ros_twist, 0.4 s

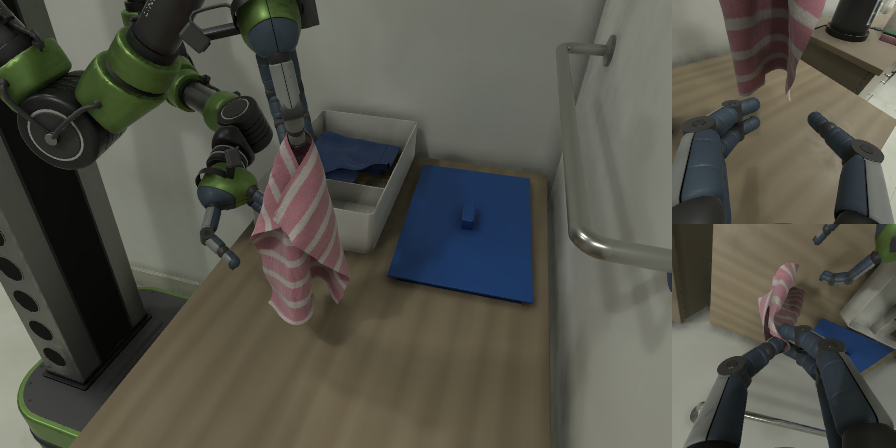R 577 -181 343, 18 0 -98, -51 86 -9, 0, tips 0 -5 145, 12 3 148, -12 3 148. L 486 -144 129, 68 -60 -42, -66 -75 0, 53, tips 0 35 146, 12 -34 147, -12 -34 147. Base. Camera 785 -626 574, -28 76 -58, 94 34 -1

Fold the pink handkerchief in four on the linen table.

right_twist: {linear: {x: 0.000, y: 0.000, z: 0.000}, angular: {x: 0.00, y: 0.00, z: 0.00}}
right_gripper: {position: 0.000}
right_thumb: {thumb_x: 0.000, thumb_y: 0.000, thumb_z: 0.000}
right_index: {index_x: 0.000, index_y: 0.000, index_z: 0.000}
right_middle: {middle_x: 0.000, middle_y: 0.000, middle_z: 0.000}
left_twist: {linear: {x: 0.019, y: -0.026, z: -0.009}, angular: {x: 0.00, y: 0.00, z: 0.00}}
left_gripper: {position: 0.043}
left_thumb: {thumb_x: 0.000, thumb_y: -0.013, thumb_z: 0.000}
left_index: {index_x: 0.000, index_y: 0.014, index_z: 0.000}
left_middle: {middle_x: 0.000, middle_y: 0.013, middle_z: 0.000}
cmd_vel: {linear: {x: 0.000, y: 0.000}, angular: {z: 0.000}}
